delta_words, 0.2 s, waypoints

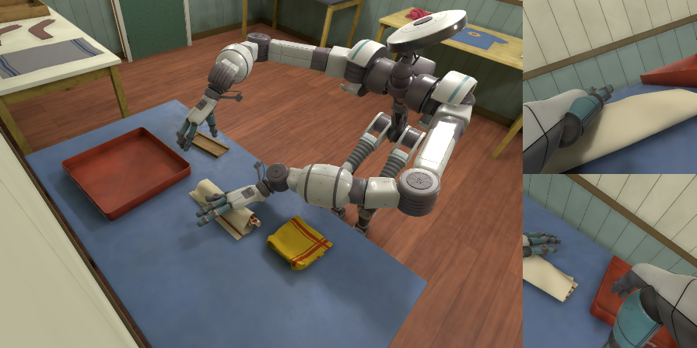R -183 748 933, -6 100 -6, -70 -8 -71, 119, tips 21 -14 152, 30 130 154, 6 131 154. L -75 894 678, -50 86 -13, 63 46 63, 34, tips 73 -128 92, 38 -177 120, 6 -189 126. Base. Camera 877, 5 70 71, 100 -8 0

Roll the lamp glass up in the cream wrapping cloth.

R left 1 down 1 tipaway 0t500500500i500499500m500500500 L left 26 down 3 near 18 tipaway 1 cw 2 open 1t500500499m500500500 B500500500
